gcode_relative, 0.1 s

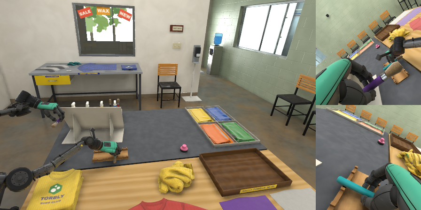R 789 -84 32, 27 21 -94, 94 -26 21, 11, tips 15 34 124, 24 61 125, 6 60 125, -10 42 57, -22 41 52. L 507 81 250, 35 -12 -93, -88 31 -37, 10, tips 16 -35 124, 24 -60 125, 6 -61 124, -10 -43 56, -22 -41 51. Base. Camera 579 -1038 806, 43 81 -41, 89 -45 4

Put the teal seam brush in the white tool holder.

T1 G91 G1 X0.0 Y-0.1 Z3.0 A0.0 B0.0 C0.0 S0.0
T2 G91 G1 X0.0 Y0.0 Z0.0 A0.0 B0.0 C0.0 S0.0
